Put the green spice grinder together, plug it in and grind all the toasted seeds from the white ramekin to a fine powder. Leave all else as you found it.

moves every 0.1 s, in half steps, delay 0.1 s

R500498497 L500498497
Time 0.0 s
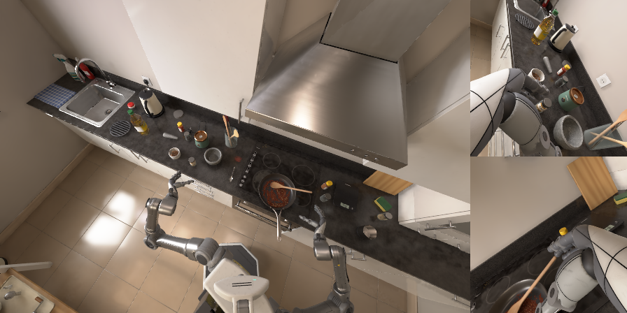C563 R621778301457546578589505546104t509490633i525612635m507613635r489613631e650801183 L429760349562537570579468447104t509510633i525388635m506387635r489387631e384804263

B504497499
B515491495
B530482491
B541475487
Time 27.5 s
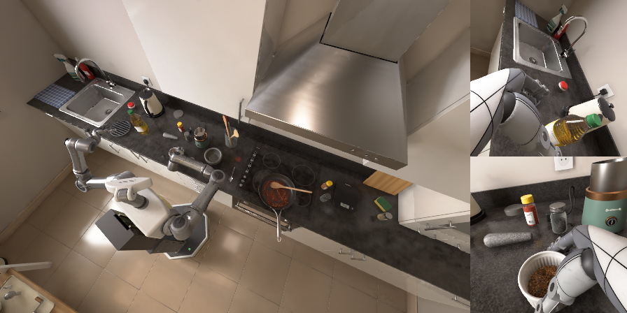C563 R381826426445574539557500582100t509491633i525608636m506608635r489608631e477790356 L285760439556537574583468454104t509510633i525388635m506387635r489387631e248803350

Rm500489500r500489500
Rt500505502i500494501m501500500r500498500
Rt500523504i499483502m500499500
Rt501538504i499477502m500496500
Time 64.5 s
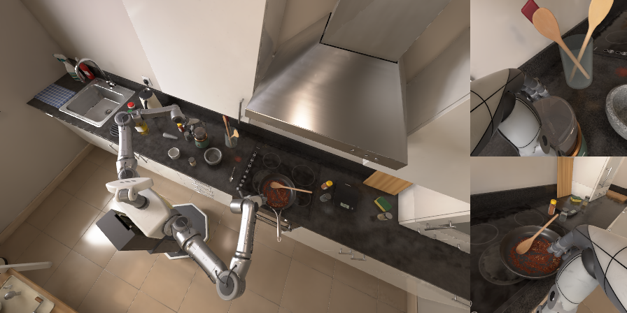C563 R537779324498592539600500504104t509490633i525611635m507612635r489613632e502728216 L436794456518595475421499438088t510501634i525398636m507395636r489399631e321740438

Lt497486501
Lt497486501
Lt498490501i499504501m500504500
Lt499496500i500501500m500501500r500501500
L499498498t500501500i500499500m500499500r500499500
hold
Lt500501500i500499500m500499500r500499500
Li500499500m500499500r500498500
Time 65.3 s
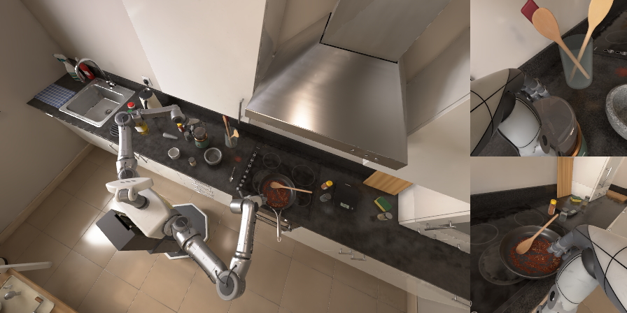C563 R537779324498592539600500504104t509490633i525611635m507612635r489613632e502728216 L436794456518595475421499439091t510503634i525397636m507394636r489398631e321740438

Lt500502500i500497500m500497500r500496500
Lt499507499i500493499m500494500r500491500
Li500493499r500491500
hold
hold
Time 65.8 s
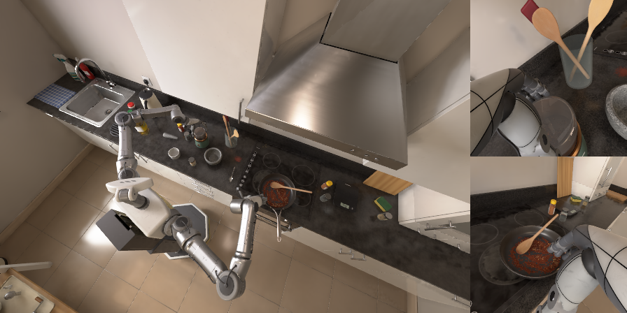C563 R537779324498592539600500504104t509490633i525611635m507612635r489613632e502728216 L436794456518595475421499439104t509509633i525389635m507388636r489388631e321740438

hold
L499496498
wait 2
L496498498
hold
L497494500
L497486500
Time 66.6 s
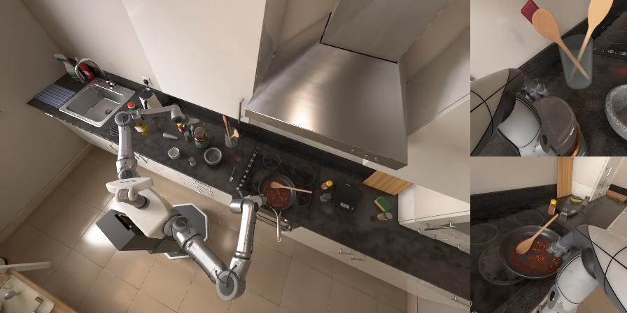C563 R537779324498592539600500504104t509490633i525611635m507612635r489613632e502728216 L436793456518595475421499439104t509510633i525388635m507388636r489387631e321740438

L499472498
L499456498
L491446494
L481444487
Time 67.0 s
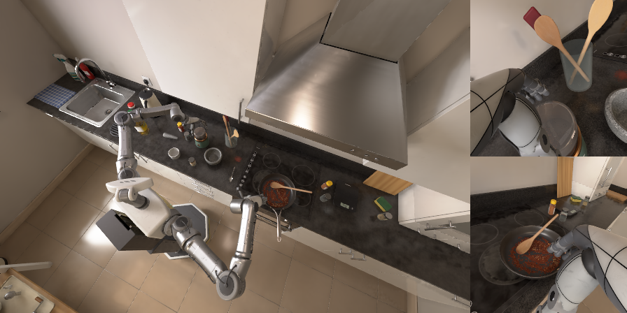C563 R537779324498592539600500504104t509490633i525611635m507612635r489613632e502728216 L436787456518595475421499438104t509510633i525388635m507388636r489387631e321737437

L462454473
L437474456e442478477
L418490442
L409494436
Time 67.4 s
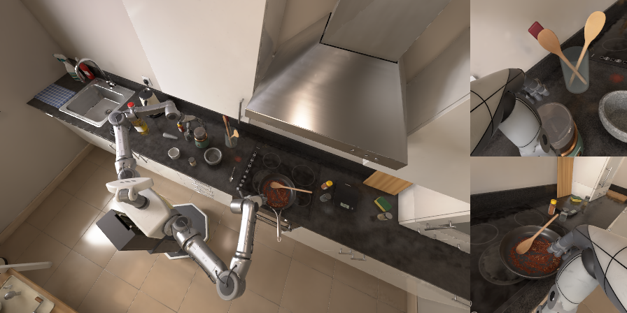C563 R537780324498592539600500504104t509490633i525611635m507612635r489613632e502728216 L429780451518595476421500438104t509510633i525388635m507388636r489387631e314734434

L409496436i500499500
L409498436
L409500436
L408500435
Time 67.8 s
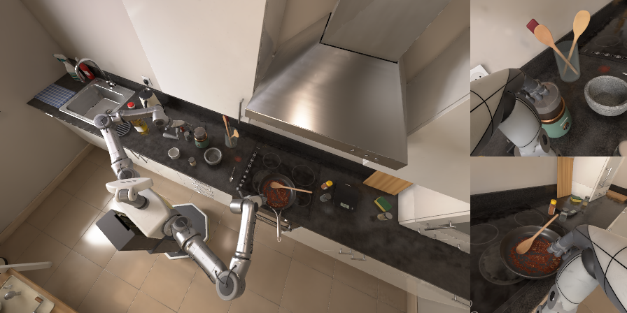C563 R537779324498592539600500504104t509490633i525611635m507612635r489613632e502728216 L412779438519595476421500438104t509510633i525387635m507388636r489387631e295732425

L410498434
L410498434
L416498439
L426498447
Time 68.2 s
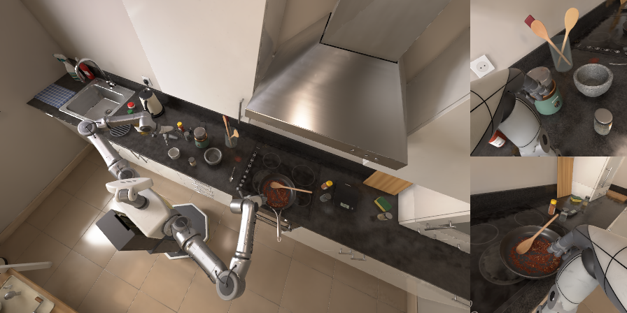C563 R537779324498592539600500504104t509490633i525611635m507612635r489613632e502728216 L392779423519595476421500438104t509510633i525387635m507388636r489387631e274731407

L443500460
L462500473
L480500485
L491498494
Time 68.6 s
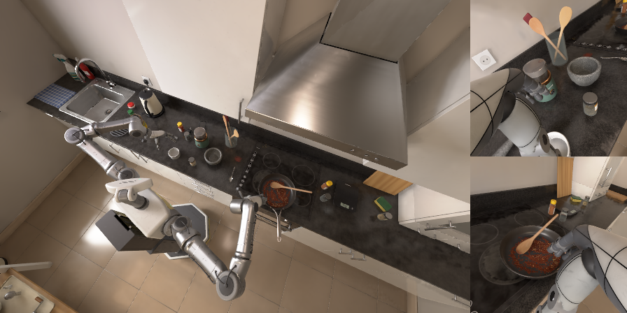C563 R537779324498592539600500504104t509490633i525611635m507612635r489613632e502729216 L381779416519595476421500438104t509510633i525387635m507388636r489387631e266731397

hold
hold
L498500497
B500504504
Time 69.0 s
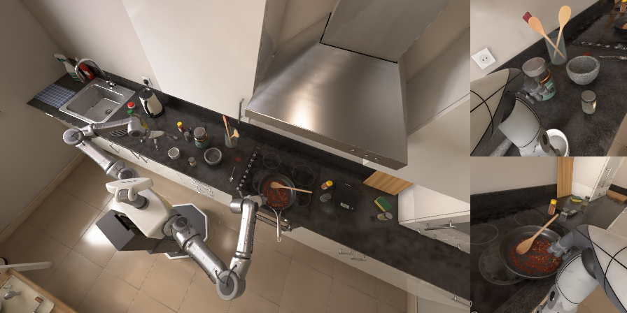C563 R537779324498592539600500504104t509490633i525611635m507612635r489613632e502729216 L381779416518595475421499439104t509510633i525387635m507388636r489387631e266731397

B499514515
B497528532
B495542548
B493553561
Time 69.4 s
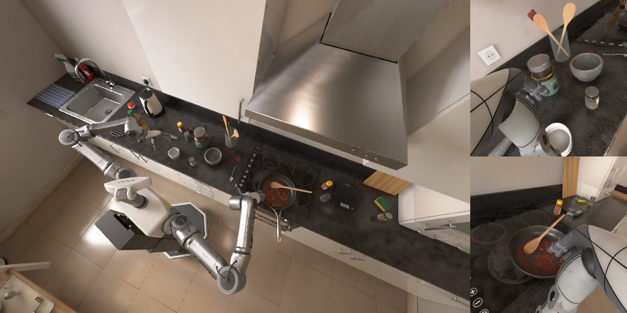C563 R530780337495592539600501510104t509490633i525611635m507612635r489613632e500729232 L369778419519595477425499434104t509510633i525387635m507388636r489387631e249731393

L488500504 B492560568
B492563572
B492562571
B493556564
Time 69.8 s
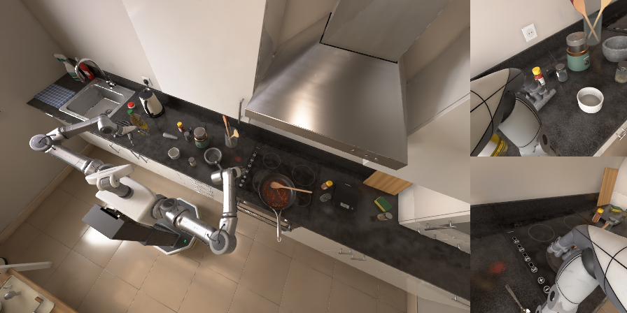C563 R500779374490592538596500526104t509490633i525611635m507612635r489613632e491729260 L327779428524595480437499422104t509510633i525387635m507388636r489387631e220731383

B494546553
R505500494 B496533539
B498518522
B501510512
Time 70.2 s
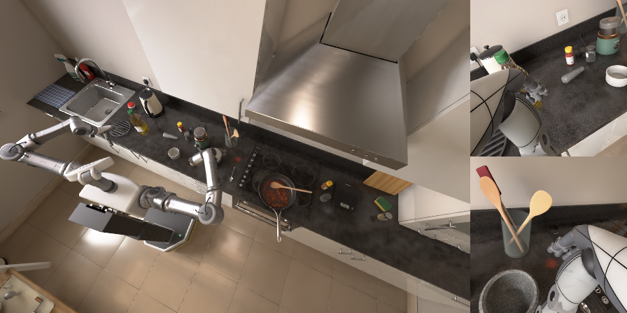C563 R466779403484592535591499542104t509490633i525611635m507612635r489613632e476728290 L287779428527595484451499413104t509510633i525387635m507388636r489387631e189731367

B505514516
B509527531
B512541547
B514552559
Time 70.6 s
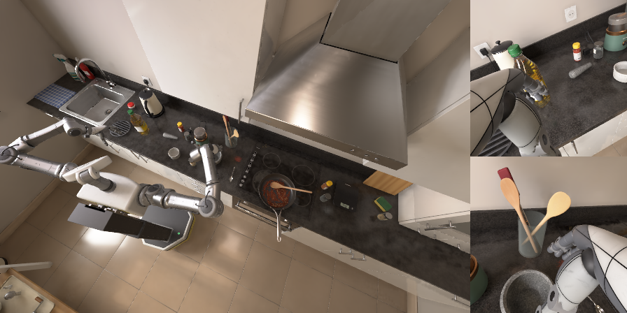C563 R457780415480592535588501548104t509490633i525611635m507612635r489613632e469729309 L276778429526595486456499410104t509510633i525387635m507388636r489387631e176731361

B516559567
B516562570
B516560569
B515554563
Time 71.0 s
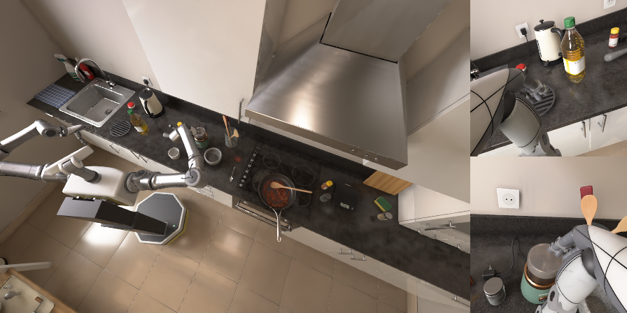C563 R416779446476592531579500561104t509490633i525611635m507612635r489613632e451729338 L236779430530595490472499404104t509510633i525387635m507388636r489387631e154731347

B513545553
B509533539
B505519522
hold
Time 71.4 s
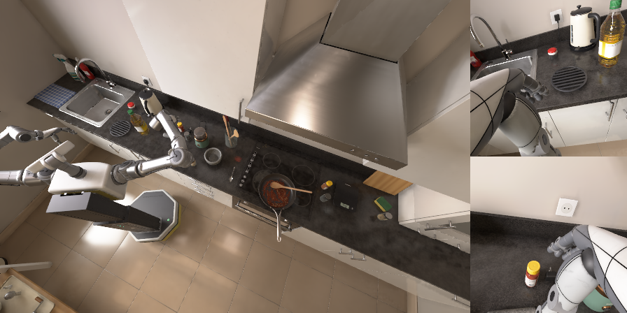C563 R377779468472592527569500573104t509490633i525611635m507612635r489613632e429728366 L201779424531595495487499401104t509510633i525387635m507388636r489387631e133731330

hold
hold
hold
hold
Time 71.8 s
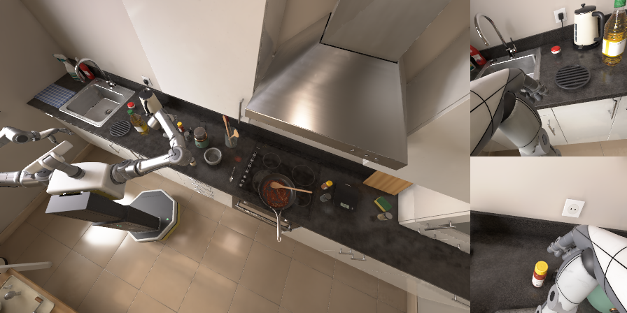C563 R376780469471592527568500573104t509490633i525611635m507612635r489613632e426728368 L201778423530595496488499401104t509510633i525387635m507388636r489387631e132731329

hold
hold
hold
hold
